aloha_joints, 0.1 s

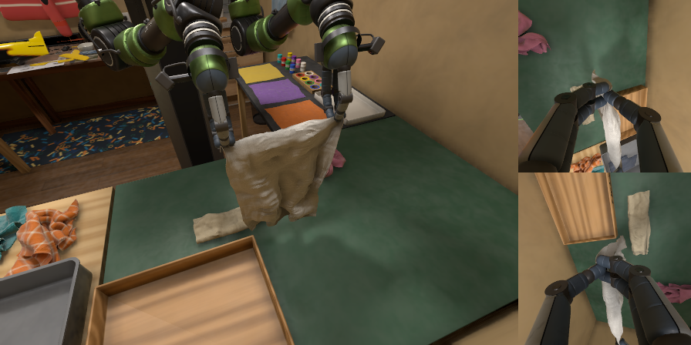R joints -34 22 94 -34 -69 -141, 630 55 344, 29 0 -96, -95 10 -29, 0, tips 0 -7 141, 12 -2 145, -12 -4 143. L joints 12 12 110 20 -68 154, 632 290 347, 30 0 -95, 92 -25 29, 0, tips 0 7 144, 12 -2 146, -12 -3 146. Torso joints 792. Base. Camera 986 10 600, -68 21 -70, 33 94 -4
[0.203, 0.204, 1.915, 0.355, -1.181, 2.692, 0.00, 0.000, 0.007, 0.144, 0.012, -0.002, 0.146, -0.012, -0.003, 0.146, -0.597, 0.386, 1.643, -0.591, -1.212, -2.467, 0.00, 0.000, -0.007, 0.141, 0.012, -0.002, 0.145, -0.012, -0.004, 0.143, 0.792, 0.000, 0.000, 0.000]

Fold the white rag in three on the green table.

[0.213, 0.205, 1.910, 0.365, -1.180, 2.685, 0.00, 0.000, -0.018, 0.129, 0.012, 0.016, 0.135, -0.012, 0.018, 0.134, -0.605, 0.392, 1.633, -0.598, -1.213, -2.462, 0.00, 0.000, 0.010, 0.132, 0.012, -0.018, 0.135, -0.012, -0.016, 0.135, 0.792, 0.000, -0.001, 0.000]
